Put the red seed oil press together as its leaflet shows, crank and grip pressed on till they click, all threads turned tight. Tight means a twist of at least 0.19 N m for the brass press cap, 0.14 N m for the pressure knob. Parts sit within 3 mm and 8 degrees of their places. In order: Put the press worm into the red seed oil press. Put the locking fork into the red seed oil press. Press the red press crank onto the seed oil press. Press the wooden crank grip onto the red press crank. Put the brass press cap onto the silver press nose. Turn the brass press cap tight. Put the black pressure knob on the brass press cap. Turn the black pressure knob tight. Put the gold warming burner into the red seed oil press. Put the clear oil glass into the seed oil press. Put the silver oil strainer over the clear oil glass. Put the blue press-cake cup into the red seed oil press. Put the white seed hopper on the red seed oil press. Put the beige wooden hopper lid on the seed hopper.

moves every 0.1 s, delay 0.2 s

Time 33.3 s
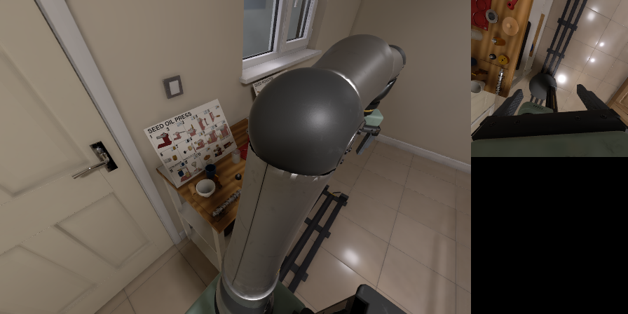C542 R578587354499600502596502472110e517525287 E453542

hold
R500498500
R500492500e500492500
R500484500e500483500
R500478500e500479500
R500474500e500479500
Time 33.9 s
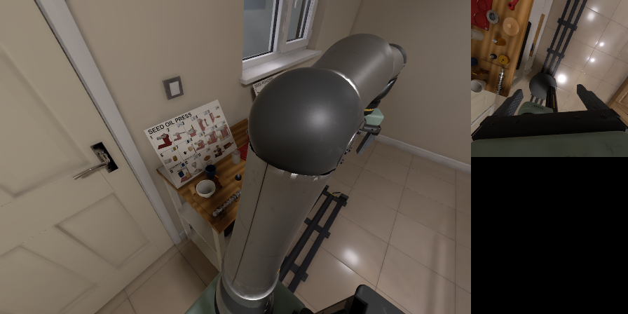C542 R578587354499600502596502472110e517525287 E453542

R500475500e500479500
R500479500e500479500
R500481500e500480500
R500480500e500480500
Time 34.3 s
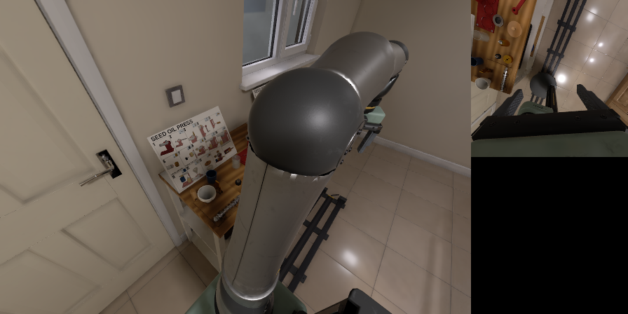C542 R578586354499600502596502472110e517525287 E453542

R500480500e500480500
R500481500e500480500
R500483500e500480500
R500489500e500482500
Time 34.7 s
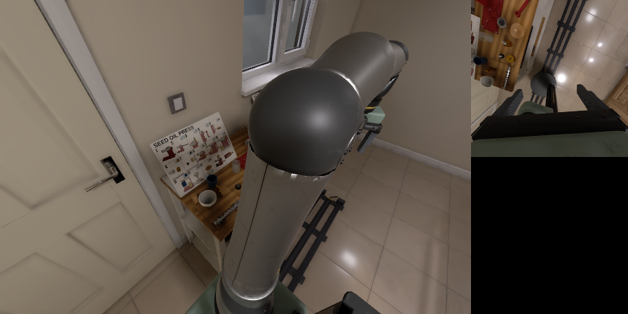C542 R578586354499600502596502472110e517525287 E453542

hold
hold
hold
hold
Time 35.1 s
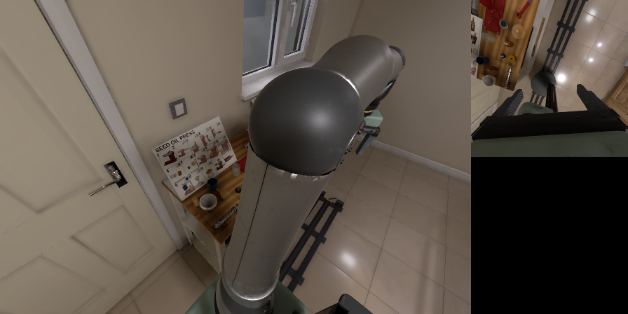C542 R578588354499600502596502472110e517525287 E453542

R500499500
R499501503
R496506513500499500500
R492513526500498500500
R488519537500497500500
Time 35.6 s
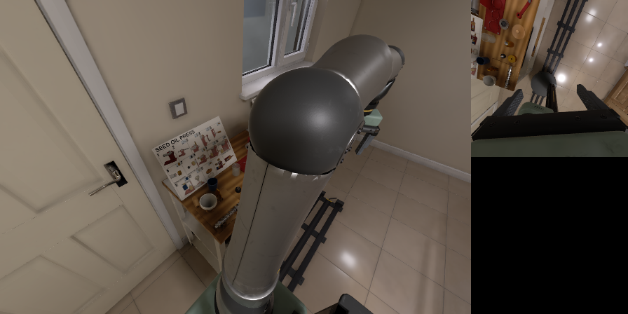C542 R577589357499600502596502473110e517525289 E453542

R485523543500496500500
R483525544500495500500
R482526543501495500487
R479528542503492499500
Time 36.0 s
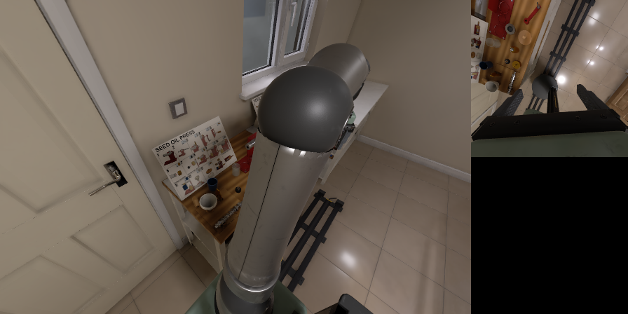C542 R571598374498600502598502478110e521528299 E453542

R477528539507488499472
R477527533512482499500
R477526528515477500491
R477525526517475501500
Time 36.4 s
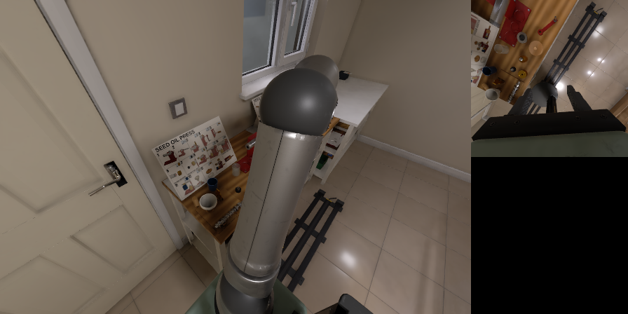C542 R561611391498599511600502497070e522530307 E453542

R477524524517475502500
R478522522516477503500e512502501
R481520519513481503500
R487518514509487503500
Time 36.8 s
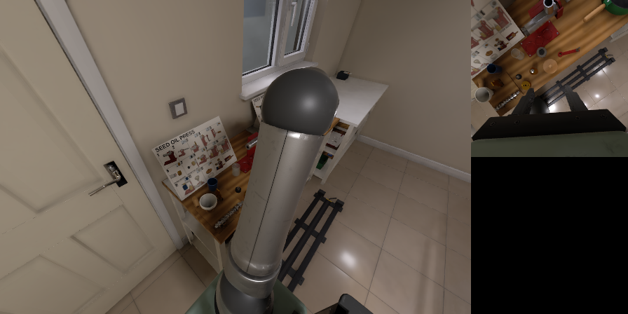C542 R551622402488594532594501534061e524531308 E453542

R492514509504493502500
R497507504
R499501501501500500500
hold
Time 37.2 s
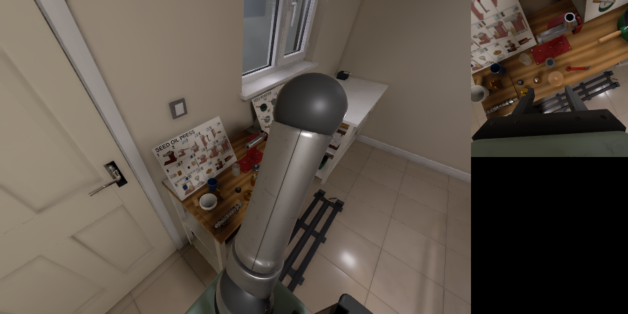C542 R547628407481591537589500546061e528533310 E453542

hold
hold
R494507495500493500496
R486514490501485501492
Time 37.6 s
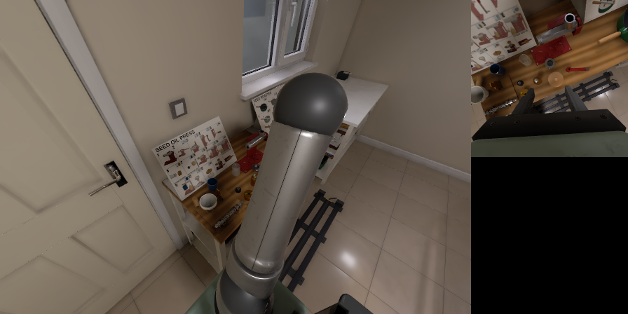C542 R547628407481591538589500545061e528533310 E453542

R480521485502478502500
R475525482502473502497
R473528480501471502500
R473528479501470502500
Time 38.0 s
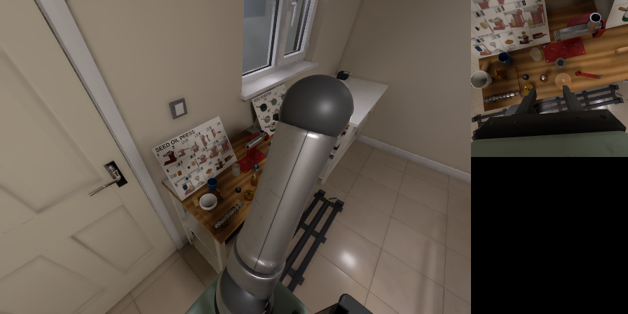C542 R538636400468589532571500571050e531534311 E453542

R474527478501470503500e518510509
R474527478501471503496e518512511
R475527478501471503500
R474527478500470503500
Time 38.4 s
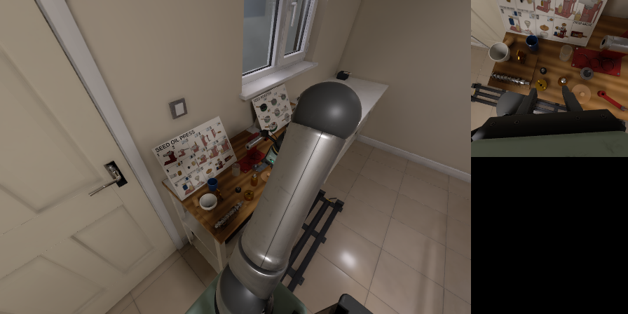C542 R526648391454587515532501595046e538538315 E453542

R475527478500471503500
R476528478500471503500
R476527477499471502500
R476527478499470502500e505519523
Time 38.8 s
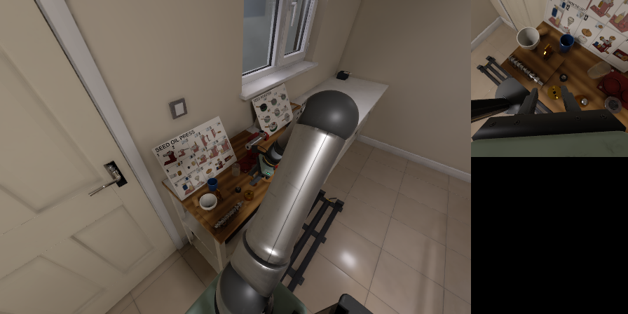C542 R516661381448585493487500599046e543545323 E453542

R476527478499470502500
R478527478499471503500
R479526479499474502500
R483525482499478501500
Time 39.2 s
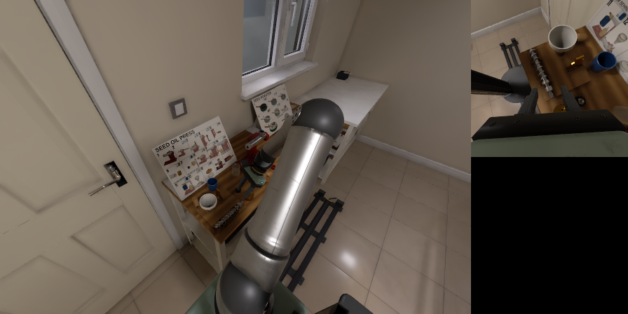C542 R505673371454583469445500583046e543553334 E453542

R488521487499486501500
R492517492499494501500
R497509496
hold
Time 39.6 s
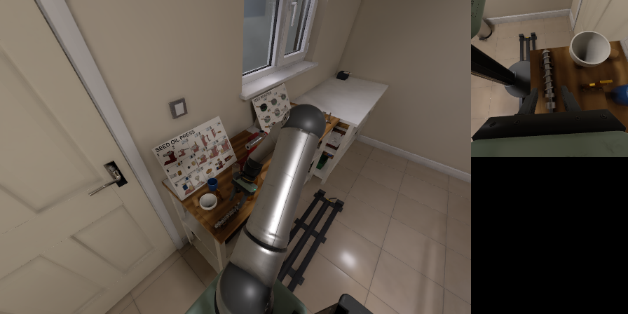C542 R499682365460582458427500569046e541560342 E453542

hold
hold
hold
R497507496
R494515492
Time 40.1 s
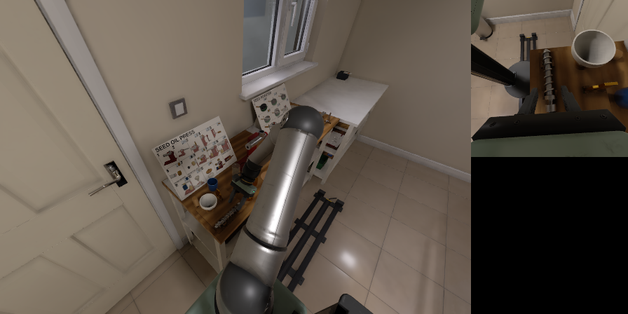C542 R499683365460582458427500569046e541560342 E453542

R492518491501499499500
R493516492
R494513494e503508505
R496509496e504507504
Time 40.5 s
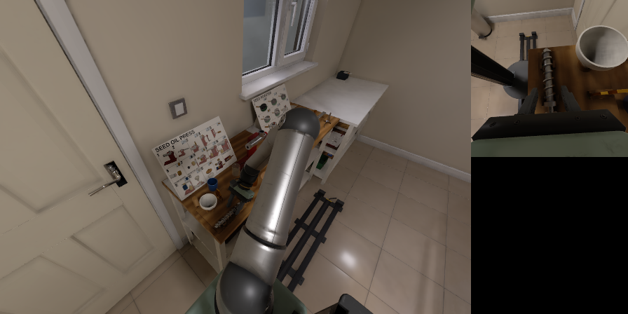C542 R496690361461582458427500568046e540563345 E453542

R498504497e501503502
Re499500500
R500500500
R500500500500500500460
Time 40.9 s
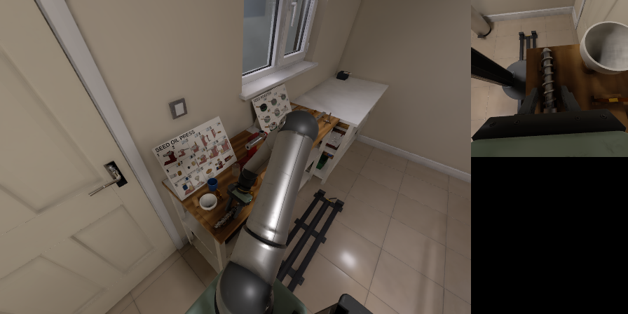C542 R495692360461582458427500568046e541565346 E453542

R500500500500500500460
R500500500500500500462
hold
hold
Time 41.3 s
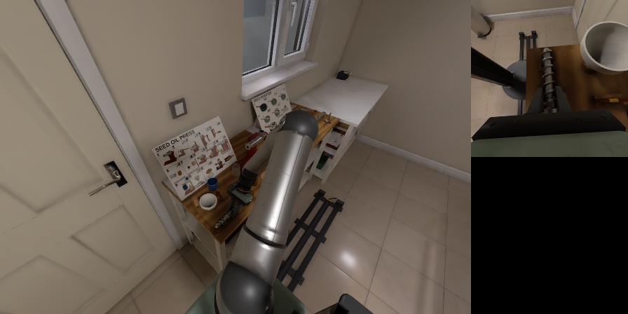C542 R495692360461582458427500568025e541565346 E453542

hold
R500489500
R499476500
R495464497
R490458495
R483456490
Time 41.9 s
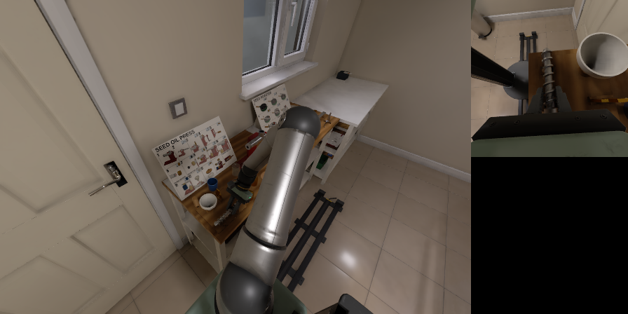C542 R494683359462583459427500568025e539558341 E453542

R476458486
R467468482e485478480
R461480479
R460491478
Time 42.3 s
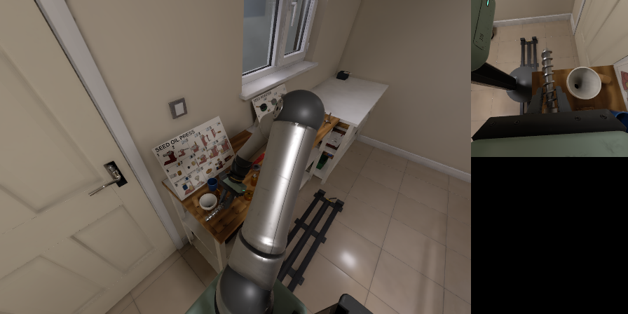C542 R483666354462583459427500568025e532545330 E453542

R462497479
R471499484
R481499490
R491499495
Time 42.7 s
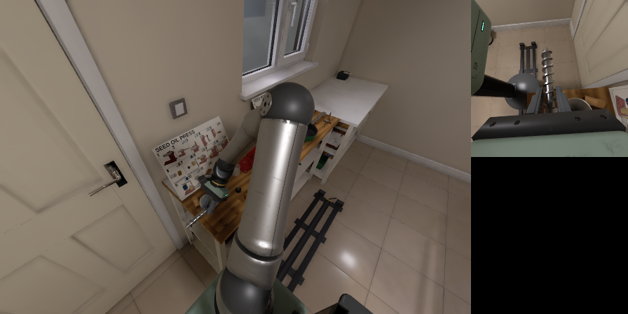C542 R468664345462583459427500568025e524542329 E453542

hold
hold
hold
B500499500
B500495500
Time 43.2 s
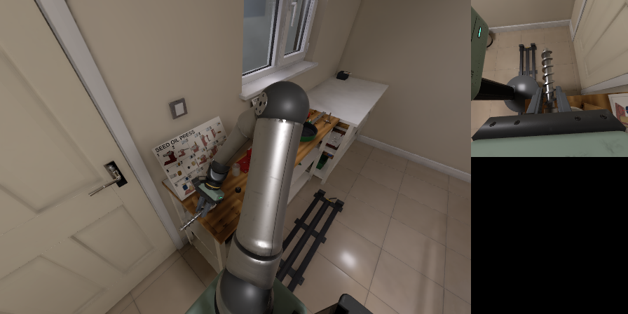C542 R465664343462582458427500568025e523542329 E453542

B500490500
B500484500
B500479500
B500474500
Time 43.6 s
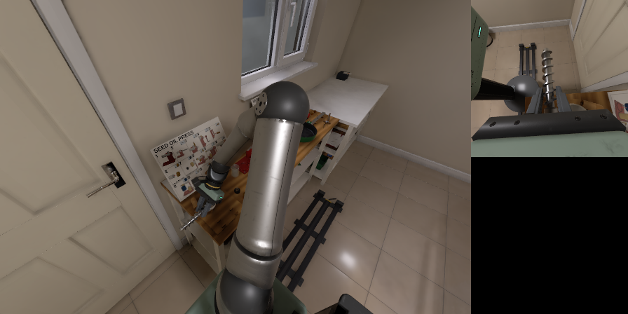C542 R465664343462583459427500568025e523542329 E453542

B500469500
B500464500
B499460501
B499455501
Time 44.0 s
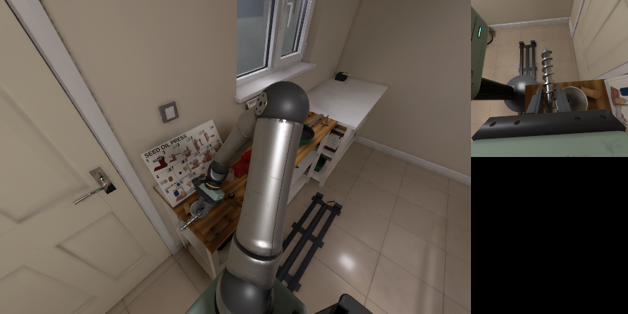C542 R465664343462583459427500568025e523542329 E453542

B500451500
B500447500
B500444500
B500441500
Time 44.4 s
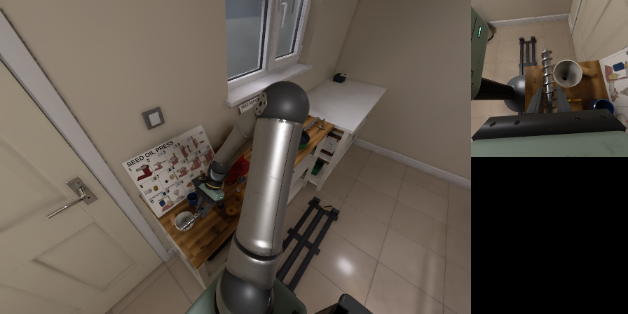C542 R465664343462583459427500568025e523542329 E453542

B499438500
B499435501
B500432501
B500431500
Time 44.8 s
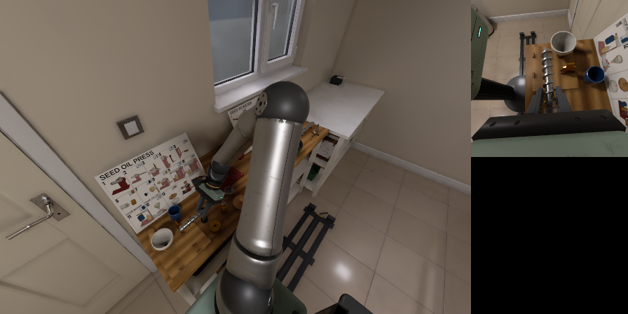C542 R465664344462583459427500568025e523542329 E453542

B499430500
B499428501
B500427501
B499427500
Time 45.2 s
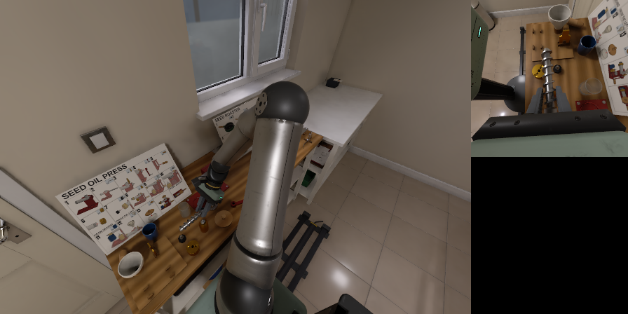C542 R465664343462583459427500568025e523542329 E453542

B499427500
B500428500
B499428501
B499429501
